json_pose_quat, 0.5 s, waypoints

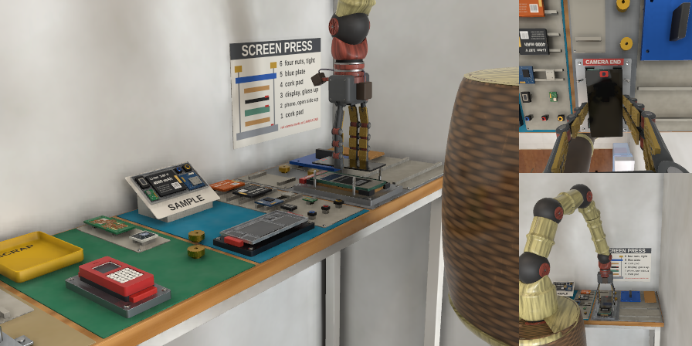R 520 -252 75, -1 0 -100, -2 -100 0, 70. Base. Camera -94 852 366, 60 -76 -25, -79 -61 -2
{"arm": {"position": [0.520, -0.252, 0.075], "rotation": [0.000, -1.000, 0.012, 0.006], "gripper": 0.070}, "base": [0.000, 0.000, 0.000]}

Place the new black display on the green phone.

{"arm": {"position": [0.520, -0.250, 0.049], "rotation": [-0.001, -1.000, 0.028, 0.006], "gripper": 0.063}}
